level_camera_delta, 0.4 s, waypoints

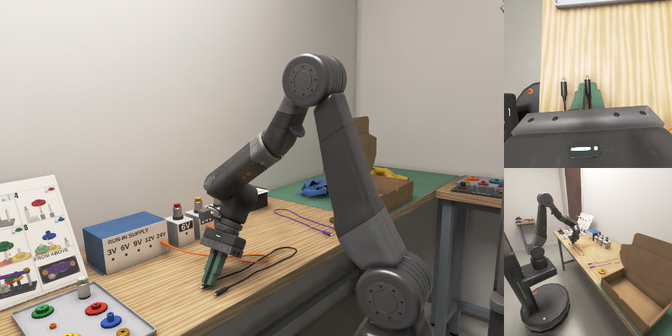R -124 458 866, -36 84 -40, -74 1 68, 10. Base. Camera 476, -1 20 98, 100 4 0

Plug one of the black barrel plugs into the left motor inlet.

R492472512501512499490 B500500500
